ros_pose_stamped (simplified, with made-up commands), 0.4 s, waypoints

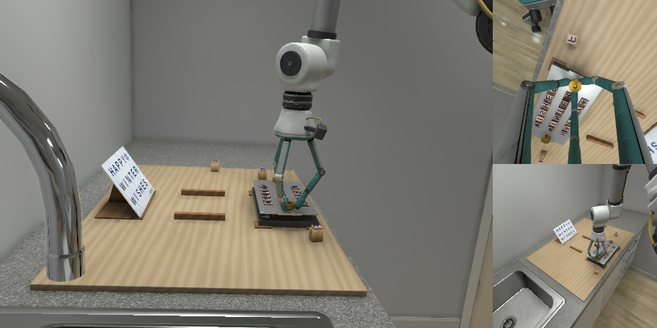R 185 -527 60, -1 0 -100, 78 -63 0, 21, tips 0 -16 198, 15 9 199, -15 8 199. Base. Camera 795 82 360, -61 -76 -25, -79 61 5
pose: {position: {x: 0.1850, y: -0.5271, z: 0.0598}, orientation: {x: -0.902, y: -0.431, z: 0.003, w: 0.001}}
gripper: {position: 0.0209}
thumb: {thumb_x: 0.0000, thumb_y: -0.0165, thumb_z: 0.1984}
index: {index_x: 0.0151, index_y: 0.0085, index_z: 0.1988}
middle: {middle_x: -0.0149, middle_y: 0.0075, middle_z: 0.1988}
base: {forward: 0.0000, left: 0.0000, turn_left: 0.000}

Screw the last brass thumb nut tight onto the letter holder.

pose: {position: {x: 0.1861, y: -0.5264, z: 0.0596}, orientation: {x: -0.902, y: -0.431, z: 0.002, w: 0.001}}
gripper: {position: 0.0192}
thumb: {thumb_x: 0.0000, thumb_y: -0.0166, thumb_z: 0.1985}
index: {index_x: 0.0152, index_y: 0.0092, index_z: 0.1987}
middle: {middle_x: -0.0154, middle_y: 0.0076, middle_z: 0.1992}
base: {forward: 0.0002, left: 0.0008, turn_left: 0.000}
